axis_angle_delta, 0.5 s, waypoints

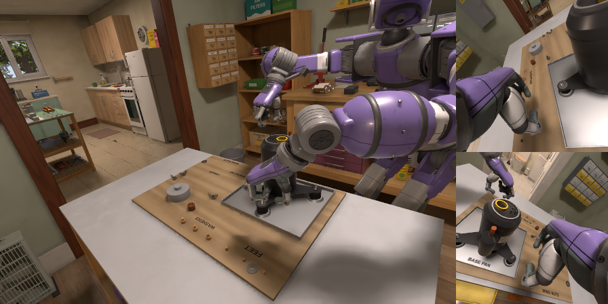R 520 -58 205, -1 0 -100, 94 35 -1, 22, tips 17 21 106, 17 73 108, 6 44 74, -10 40 66. L 664 209 111, 0 0 -100, -73 68 0, 18, tips 17 -24 106, 17 -70 108, 6 -44 74, -10 -40 66. Base. Camera 850 625 454, -23 -89 -40, -95 30 -13

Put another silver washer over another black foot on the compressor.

right position: 0.0 0.0 0.0; thumb: 0.0 0.0 0.0; index: 0.0 0.0 0.0; middle: 0.0 0.0 -0.1; ring: 0.0 0.0 -0.1
left position: 0.0 0.0 0.0; gripper: 1.8; thumb: 0.0 0.0 0.0; index: 0.0 0.0 0.0; middle: 0.0 0.0 0.0; ring: 0.0 0.0 0.0
base: 6.0 -7.6 13.0
